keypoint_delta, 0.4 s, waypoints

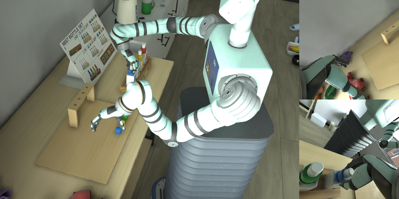R -24 992 1359, 0 100 0, 63 0 -78, 25, tips 13 19 105, 20 58 106, 6 55 106. L -82 823 774, 0 100 0, 100 0 2, 81, tips 13 10 103, 18 -89 104, 3 -89 105. Base. Camera 1926, 5 66 75, 100 -7 0

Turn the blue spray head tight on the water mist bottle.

R500500500511500486489500514t502521494i499488497m499491496 L500500500500500500500500500
